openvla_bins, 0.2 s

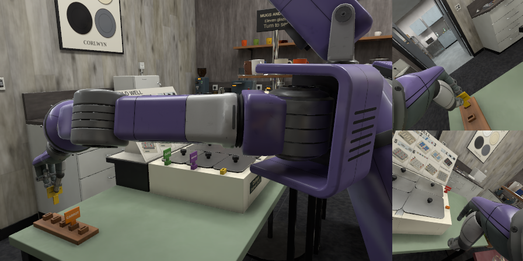R 388 -35 1084, -7 94 33, -55 -31 77, 32, tips 16 15 124, 15 80 125, 6 44 75, -10 40 66. L -417 167 824, -6 97 25, 86 18 -47, 0, tips 15 -38 124, 24 -52 126, 7 -52 125, -10 -41 58. Base. Camera 426, -2 -98 -19

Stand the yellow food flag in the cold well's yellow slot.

128 128 128 128 128 128 85 128 128 128 128 128 128 128 128 128 128 128 128 165 119 127 127 128 121 0 128 128 128 128 128 128 128 128 128 128 127 127 128 128 128
